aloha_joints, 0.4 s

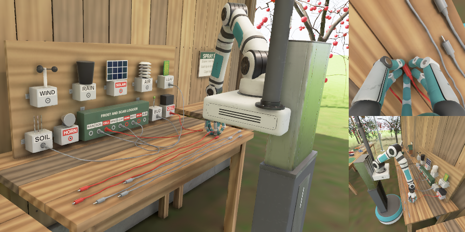R joints 41 50 111 139 -14 88, 415 -356 17, 0 -22 -98, -1 98 -22, 23, tips 0 -22 147, 20 -6 147, 11 15 146, -11 15 146, -19 -6 146. Torso joints 766. Base. Camera -370 1099 514, 58 -78 -25, -79 -60 6
[0.709, 0.867, 1.938, 2.434, -0.249, 1.533, 0.14, 0.000, -0.022, 0.147, 0.020, -0.006, 0.147, 0.011, 0.015, 0.146, -0.011, 0.015, 0.146, -0.019, -0.006, 0.146, 0.766, 0.000, 0.000, 0.000]

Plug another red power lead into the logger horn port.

[0.688, 0.876, 1.950, 2.042, -0.261, 1.944, 0.16, 0.000, -0.024, 0.147, 0.013, -0.004, 0.147, 0.012, 0.016, 0.146, -0.011, 0.015, 0.146, -0.012, -0.004, 0.147, 0.765, 0.000, 0.000, 0.000]
